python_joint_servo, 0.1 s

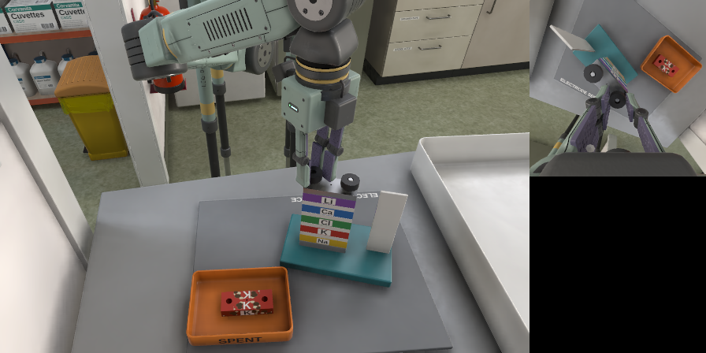R joints 29 110 -69 79 -73 114 -159, 738 125 189, 0 0 -100, 60 -80 0, 25. Torso joints 588. Base. Camera 1163 66 559, -74 -2 -67, -1 100 -2
arm.servo_j([0.503, 1.920, -1.200, 1.377, -1.269, 1.981, -2.775])
arm.gripper.move(0.025)
torso.move(0.588)
base.move(0.000, 0.000, 0.000)

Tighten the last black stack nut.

arm.servo_j([0.516, 1.953, -1.239, 1.378, -1.230, 1.946, -2.322])
arm.gripper.move(0.014)
